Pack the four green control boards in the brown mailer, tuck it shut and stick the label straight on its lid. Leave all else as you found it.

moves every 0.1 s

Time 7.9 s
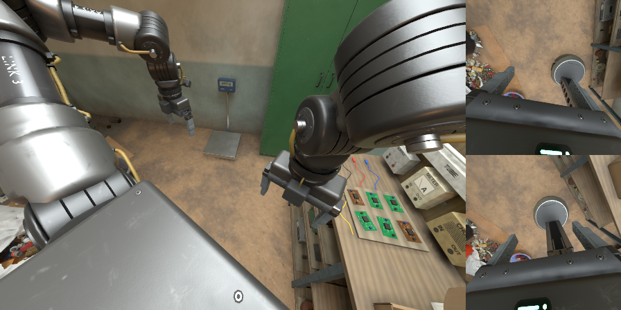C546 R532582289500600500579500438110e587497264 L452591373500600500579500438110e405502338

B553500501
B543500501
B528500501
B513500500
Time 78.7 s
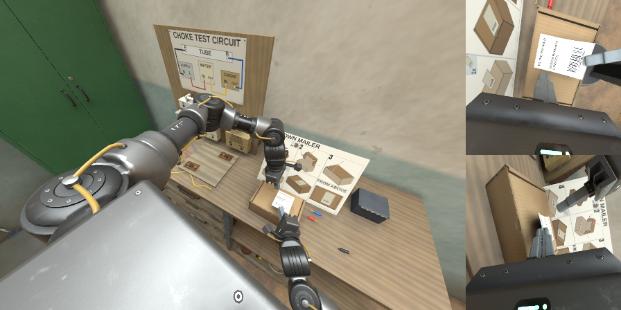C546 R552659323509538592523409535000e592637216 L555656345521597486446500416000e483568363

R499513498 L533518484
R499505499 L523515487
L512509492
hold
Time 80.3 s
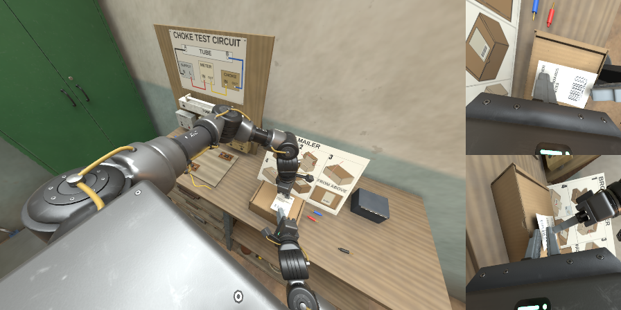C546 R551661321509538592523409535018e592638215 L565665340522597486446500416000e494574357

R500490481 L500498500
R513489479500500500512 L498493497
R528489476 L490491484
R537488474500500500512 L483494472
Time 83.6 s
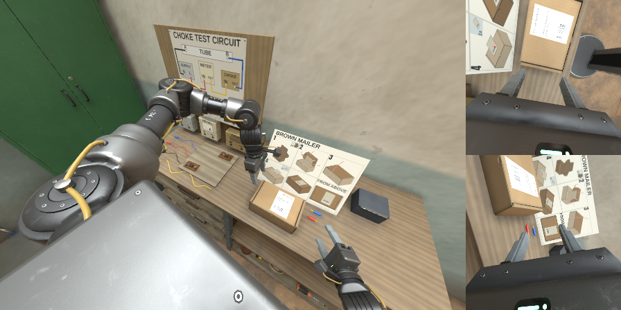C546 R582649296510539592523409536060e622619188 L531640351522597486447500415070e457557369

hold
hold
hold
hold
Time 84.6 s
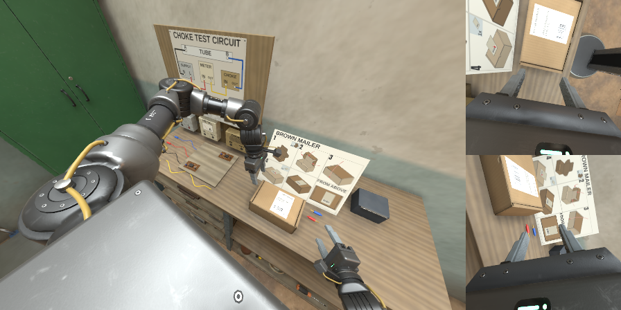C546 R582649296510539592523409536060e622619188 L531640351522597486447500415070e457557369

done
